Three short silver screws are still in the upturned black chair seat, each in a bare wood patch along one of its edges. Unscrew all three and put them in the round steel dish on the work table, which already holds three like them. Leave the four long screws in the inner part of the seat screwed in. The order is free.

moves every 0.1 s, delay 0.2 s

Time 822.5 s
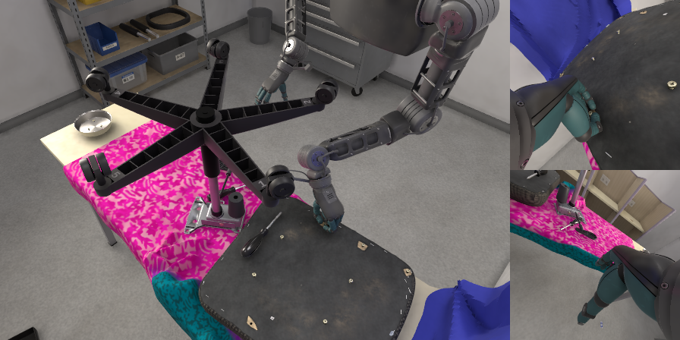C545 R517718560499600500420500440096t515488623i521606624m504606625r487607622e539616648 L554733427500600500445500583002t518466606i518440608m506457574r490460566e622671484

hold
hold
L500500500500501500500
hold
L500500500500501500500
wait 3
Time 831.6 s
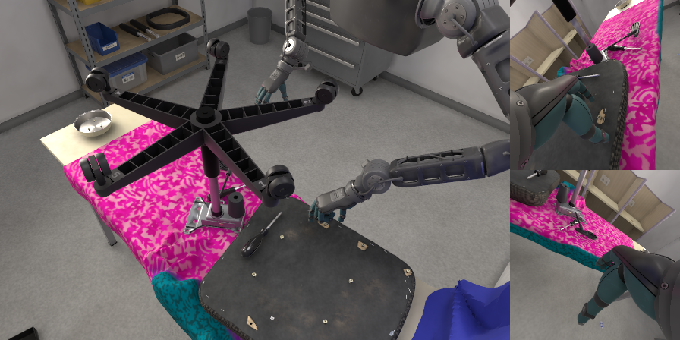C545 R517718560499600500420500440096t515488623i521606624m504606625r487607622e539616648 L554725429500600500600500501050t515497625i515408626m507456574r490460566e655633412

Lt500489500i500512500
Lt500491500i500512500
Lt500491500i500513500
Lt500491500i500506500
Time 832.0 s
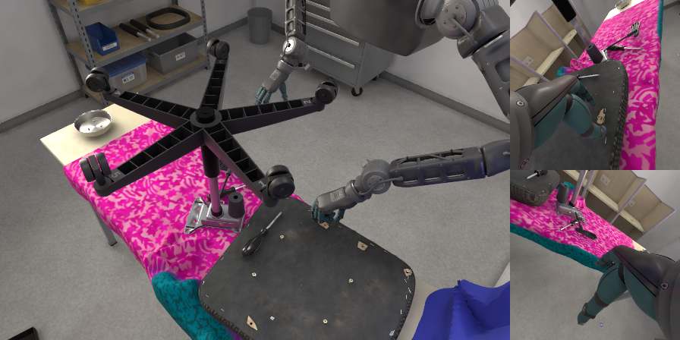C545 R517718560499600500420500440096t515488623i521606624m504606625r487607622e539616648 L554725429500600500600500501029t515484625i515424626m507456574r490460566e655633412

Lt500492500i500506500
Lt500497499i500506499
Lt500498500i500503500
Lt500496499i500504499
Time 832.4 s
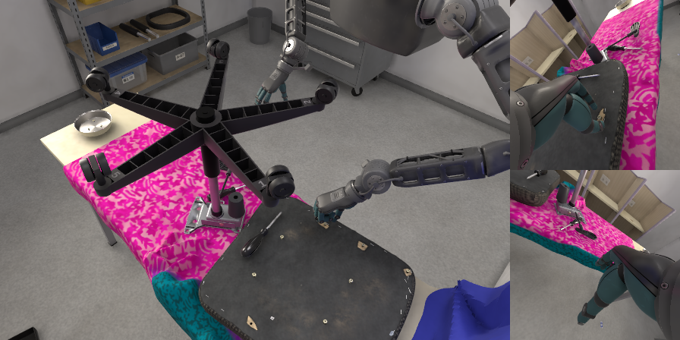C545 R517718560499600500420500440096t515488623i521606624m504606625r487607622e539616648 L554725429500600500600500501014t515474625i515433626m507456574r490460566e655633412

Lt500499500i500499500
Lt500499500i500499500
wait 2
L499503499
L498506498
L498507499
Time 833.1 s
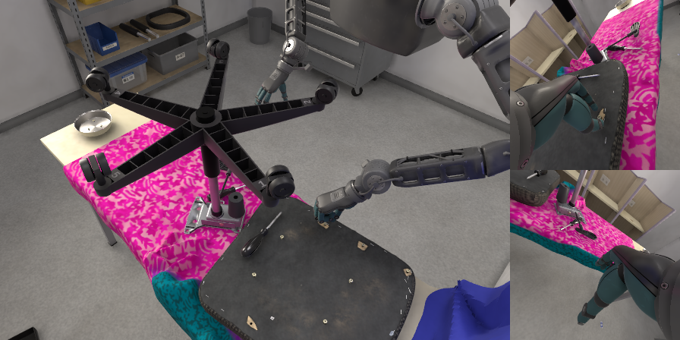C545 R517718560499600500420500440096t515488623i521606624m504606625r487607622e539616648 L554725429500600500600500501011t515472624i515435625m507456574r490460566e655633412

L499505500
L500503500
hold
hold
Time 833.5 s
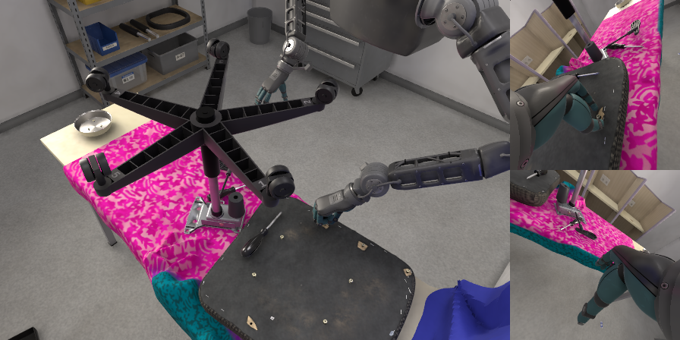C545 R517718560499600500420500440096t515488623i521606624m504606625r487607622e539616648 L553728429500600500600500501011t515472624i515435625m507456574r490460566e654635412

hold
L500501500
L500502500
L500503500
L500504500
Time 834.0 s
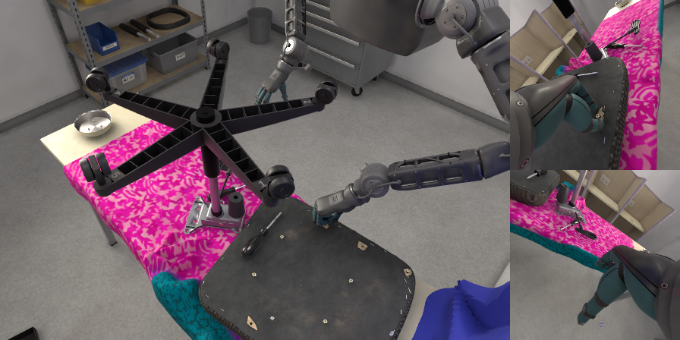C545 R517718560499600500420500440096t515488623i521606624m504606625r487607622e539616648 L553728429500600500600500501011t515472624i515435625m507456574r490460566e654635413

L500504500
L500500500
hold
Li500499500
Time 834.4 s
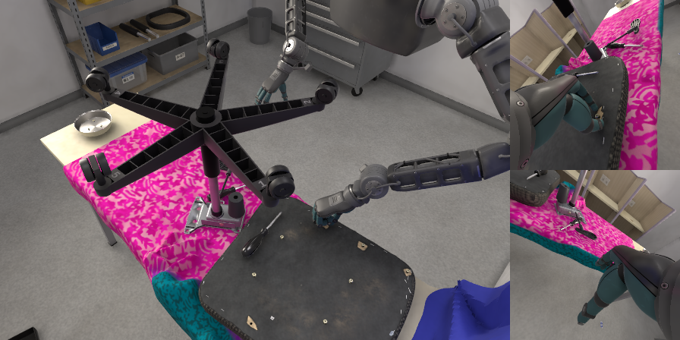C545 R517718560499600500420500440096t515488623i521606624m504606625r487607622e539616648 L553729429500600500600500501011t515472624i515436625m507456574r490460566e654636413

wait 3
L501500500t500495500i500503500
hold
Lt500495500i500504500
Lt500495500i500504500
Lt499495500i500504500
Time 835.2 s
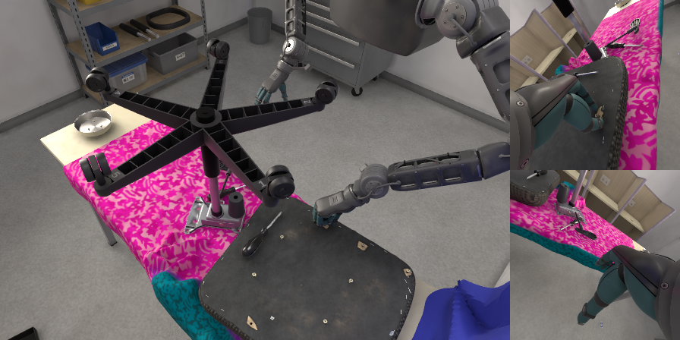C545 R517718560499600500420500440096t515488623i521606624m504606625r487607622e539616648 L553729429500600500600500501007t515469625i515437625m507456574r490460566e654635413

Lt500495500i501504500
Lt500495500i501504500
L499500500t500500499i501504500
Lt500500499i500503500
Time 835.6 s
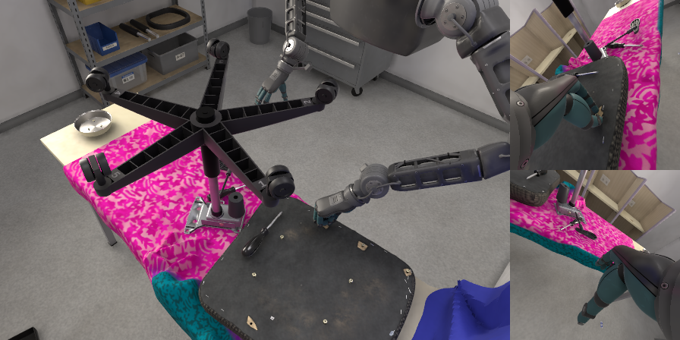C545 R517718560499600500420500440096t515488623i521606624m504606625r487607622e539616648 L553729429500600500600500501001t515465625i516441625m507456574r490460566e654635413

Lt500492497i500504498
L500500500t501486496i501508496m500500497r500500497
Li501507497
Lt501492498i501504499m500500497r500500497
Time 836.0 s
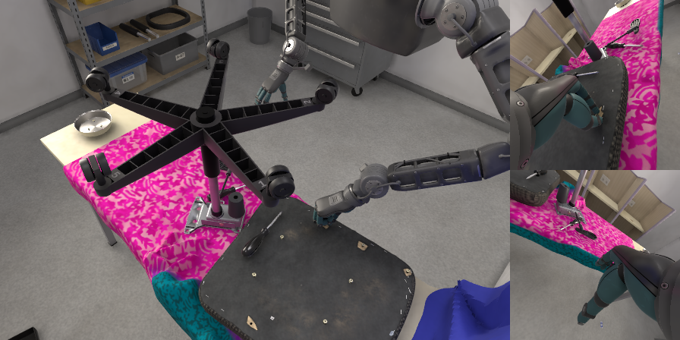C545 R517718560499600500420499440096t515488623i521606624m504606625r487607622e539616648 L553729429500600500600500501000t515465624i516444625m507456574r490460566e654635413

Lt500492498i501505499m500500497r500500497
Lt500491498i501507498m500500497r500500497
Lt500489497i501509497m500500497
Lt500487496i501510496m500500497r500500497
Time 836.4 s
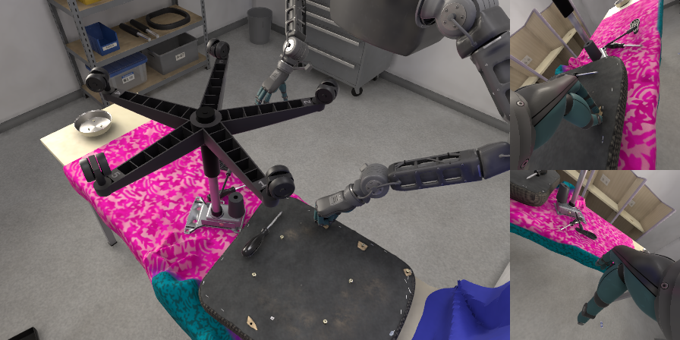C545 R517718560499600500420500440096t515488623i521606624m504606625r487607622e539616648 L553729429500600500600500501000t516463624i516444625m507456571r490460562e654635413

Lt501486495i502511496m500500497
Lt501484494i502512495m500500497r500499497
Lm500500497
Lm500500497
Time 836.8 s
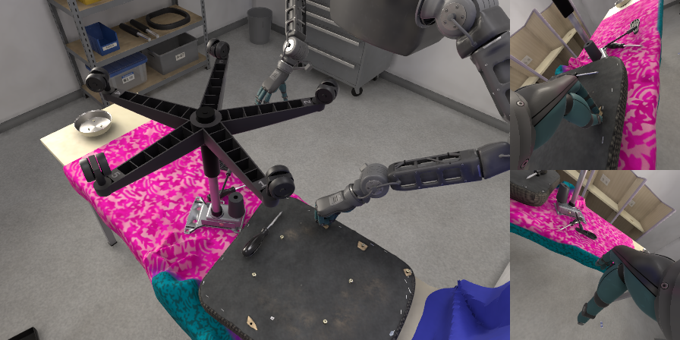C545 R517718561499600500420500440096t515488623i521606624m504606625r487607622e539616648 L553729429500600500600500501000t515463625i516445625m507456567r490460559e654635413

Lt501485495m500499498r500499499
hold
L499499499
L499498499i502511496m500500499r500498499
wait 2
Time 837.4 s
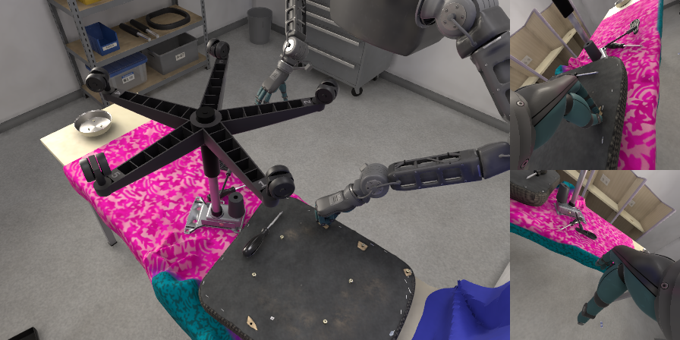C545 R517718561499600500420500440096t515488623i521606624m504606625r487607622e539616648 L553729429500600500600500501000t516462625i516445625m507455563r490458556e654635413

hold
Lt500487495i501507497
Lt499492497i500504499m500500501r500501501
Lt500490496i501506498
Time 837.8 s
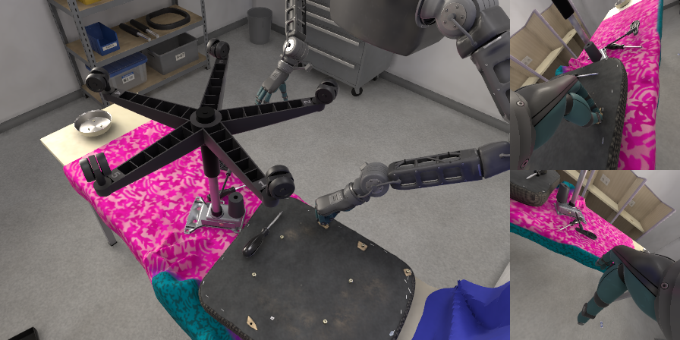C545 R517718561499600500420500440096t515488623i521606624m504606625r487607622e539616648 L553728429500600500600500501000t517459624i517449623m507455562r490456556e654635413

Lt500489496i501507497
Lt500487495i502508496
hold
Li501508497
L500502497t499494498i500503499m500500502r500501502
L500502496t498504500i498494501m500501505r500502506
Lt498509501i498489502m500501506r500502508
Lt498510501i498489502r500502507
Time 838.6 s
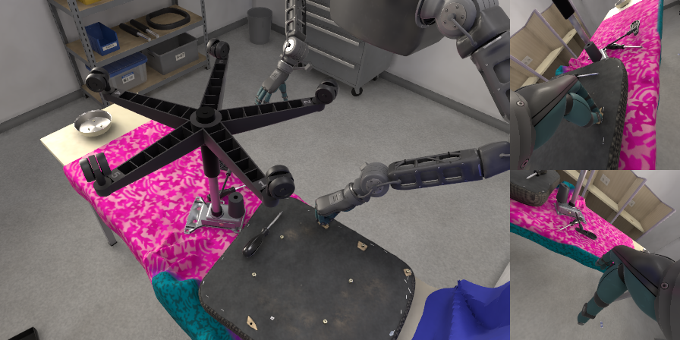C545 R517718561499600500420500440096t515488623i521606624m504606625r487607622e539616648 L553728429500600500600500501000t517460624i517448624m507455564r490458557e654635413

L500502499t498509500i499491501r500500504
Lt499504500i500497500m499500502r500500502
Lt500501500m499500502
Lt500498500m499500504
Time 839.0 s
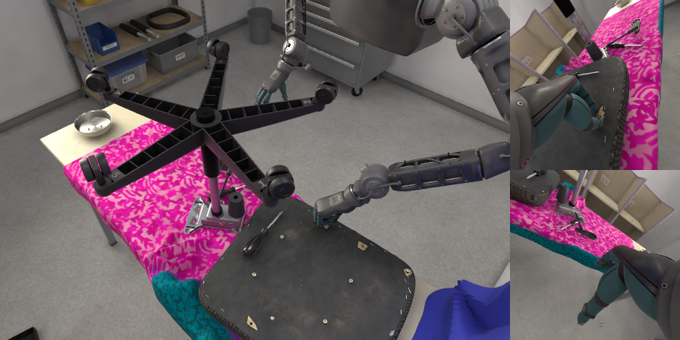C545 R517718560499600500420500440096t515488623i521606624m504606625r487607622e539616648 L553729428500600500600500501008t515470624i515437625m507456570r490460565e654635412

L500500501t500494500i500504500
L500501503
L500501504t500495500i500504500m500500501
Lt500496500i500504500
Lt500495500i500504500
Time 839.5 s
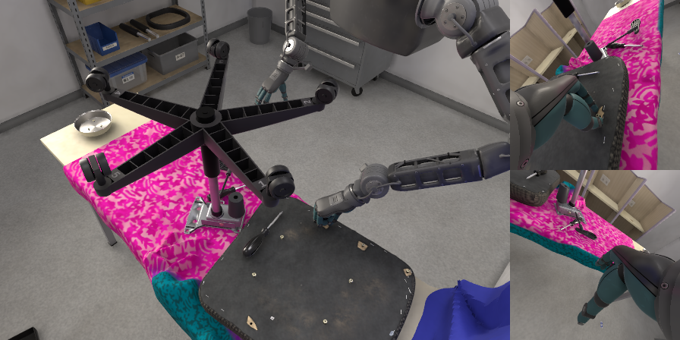C545 R517718560499600500420500440096t515488623i521606624m504606625r487607622e539616648 L553729429500600500600500501004t515466624i516439625m506456574r490460566e654635413

Lt500500499i500504500
Lt500501499i501505500
hold
Lt500493499i500503499m500500499r500500499
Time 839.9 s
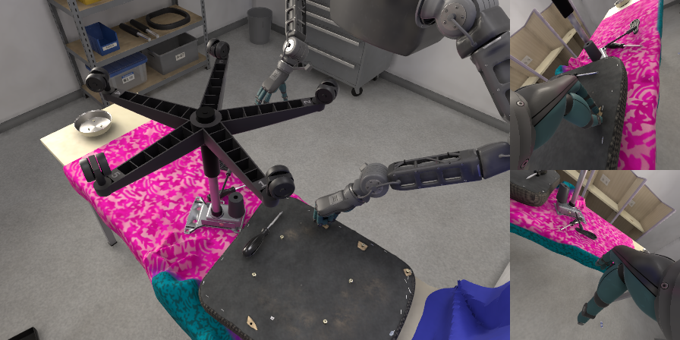C545 R517718560499600500420500440096t515488623i521606624m504606625r487607622e539616648 L553729429500600500600500501000t515464625i516443625m506456574r490460566e654636413

Lm500500497r500500497
hold
Lm500500497r500500497
Li500503499
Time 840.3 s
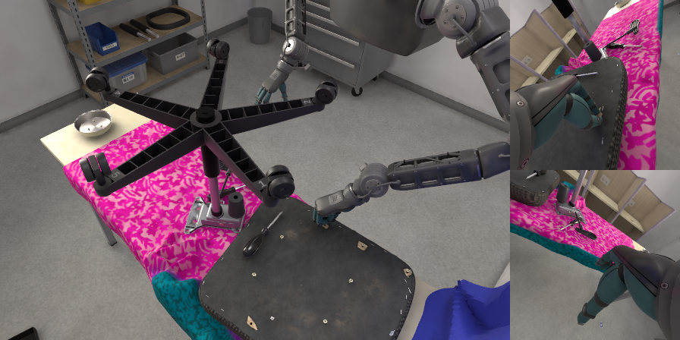C545 R517718560499600500420500440096t515488623i521606624m504606625r487607622e539616648 L553729429500600500600500501000t515464624i516445626m506456573r490460565e654636413

L500500499t500498499i500502499
L500500497t500501500i500499500m500500501r500500501
Lt500503500i500497500
Lt500504500i500496500
hold
